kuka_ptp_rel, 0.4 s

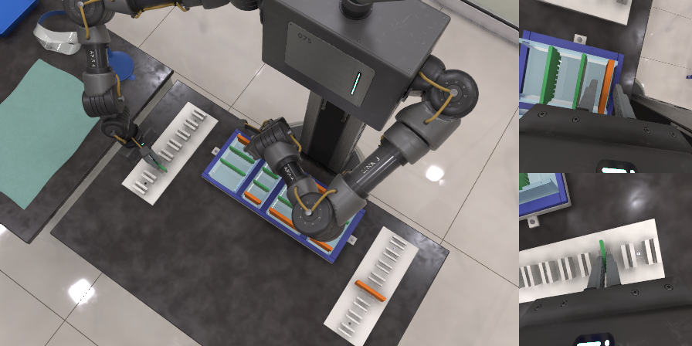R joints 80 56 -120 96 -36 11 -141, 454 -334 37, 0 43 -90, 100 0 0, 5. L joints 67 -10 -115 110 -50 -39 -74, 244 -133 44, 1 -44 -90, -100 0 0, 30. Torso joints 871. Base. Camera 712 204 1454, -27 -18 -95, -57 82 1

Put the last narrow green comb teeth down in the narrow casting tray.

R: PTP_REL {A1 1.99, A2 0.81, A3 -0.25, A4 1.84, A5 -1.15, A6 -0.05, A7 0.93}
R: GRIP(0.0)
L: PTP_REL {A1 1.49, A2 -0.36, A3 1.07, A4 1.75, A5 -1.99, A6 0.37, A7 2.82}
